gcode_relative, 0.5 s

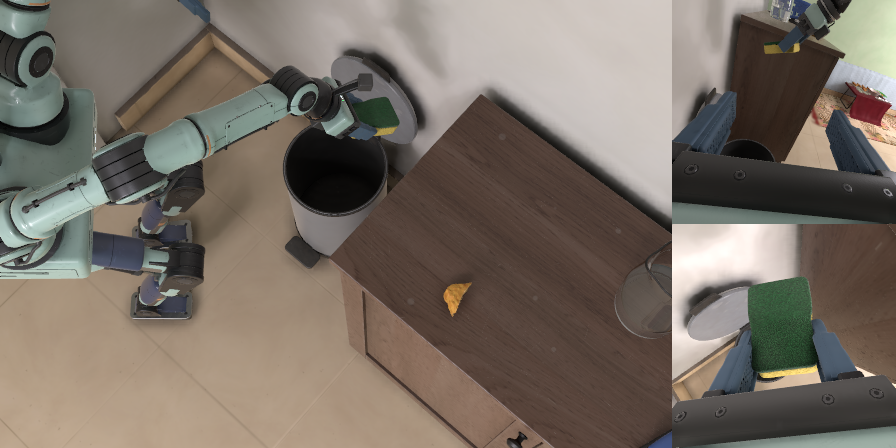R 538 28 780, 49 16 -86, 34 -94 2, 55. L 288 307 780, 67 -73 -7, -72 -68 14, 94. Camera 513 -704 2263, -2 34 -94, 100 -6 -4

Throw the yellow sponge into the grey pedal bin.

T1 G91 G1 X-23.2 Y25.1 Z-114.1 A-0.3 B2.7 C4.6 S53.8
